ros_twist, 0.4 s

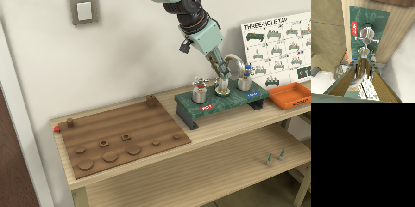R 1225 217 168, 55 0 -84, 0 100 0, 20. Camera 588 -576 720, 35 74 -57, 91 -42 1

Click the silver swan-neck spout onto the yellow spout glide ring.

twist: {linear: {x: 0.000, y: 0.000, z: -0.006}, angular: {x: 0.00, y: 0.00, z: 0.00}}
gripper: {position: 0.010}
